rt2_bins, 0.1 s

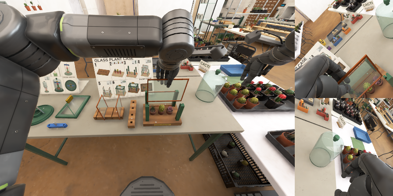R 459 -422 299, 0 0 -100, 88 -48 0, 16, tips 15 25 124, 15 69 126, 6 43 74, -10 40 66, -22 39 60. L 446 -98 295, 5 0 -100, -98 18 -5, 0, tips 15 -41 125, 21 -56 126, 4 -54 125, -13 -50 122, -28 -51 110. Base. Head -1 40. Camera 109 -6 537, 72 -1 -69, -1 -100 0

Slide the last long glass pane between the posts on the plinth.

0 128 128 128 128 128 128 212 128 128 128 128 128 128 128 128 128 128 128 128 128 128 128 128 128 124 128 128 128 255 128 128 128 128 128 128 128 128 128 128 128 128 128 128 128 128 128 128 128 128
